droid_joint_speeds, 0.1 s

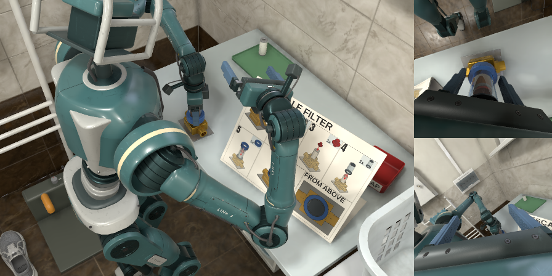R joints 45 35 15 130 -67 84 18, 324 -160 448, 21 97 -12, 91 -24 -33, 110. L joints 92 35 -106 128 -99 77 -112, 319 98 69, 2 -1 -100, 44 90 0, 72. Torso joints 426. Base. Camera -161 -798 1134, 33 56 -76, 87 -50 0

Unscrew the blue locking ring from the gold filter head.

[0.00, 0.00, 0.00, 0.00, 0.00, 0.00, 0.00, 0.00, 0.06, -0.03, -0.05, -0.02, 0.06, -0.03, -2.03, 0.34, 0.000, 0.000, 0.000, 0.00]
